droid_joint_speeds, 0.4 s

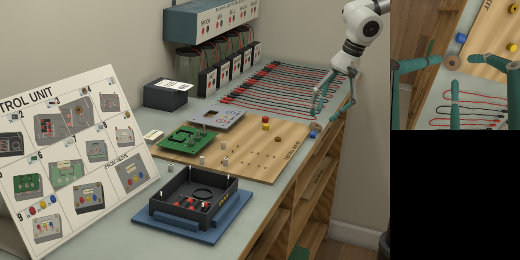R joints 78 102 -104 131 -118 55 -136, 310 -391 67, 29 0 -96, 95 -11 29, 52, tips 0 -33 199, 28 16 200, -28 16 200. Torso joints 456. Base. Camera 46 1179 616, 37 -85 -37, -91 -41 5

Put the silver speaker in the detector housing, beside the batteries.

[0.03, 0.01, -0.03, 0.00, 0.00, -0.01, -0.01, 0.70, 0.000, 0.000, 0.000, 0.000, 0.000, 0.000, 0.000, 0.000, 0.000, 0.001, -0.001, 0.000, 0.000]
